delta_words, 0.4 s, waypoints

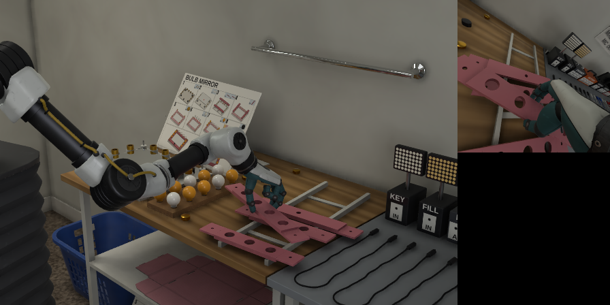R 86 686 1505, -1 100 0, 91 1 42, 43, tips 15 18 124, 24 77 125, 6 77 125, -10 42 56, -22 42 51. Base. Camera 779, 0 34 94, 100 1 0

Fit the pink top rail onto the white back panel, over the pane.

R left 4 up 1 away 11 cw 11 close 15t504542484i498477494m499477492r500500500l501500500 B500500500
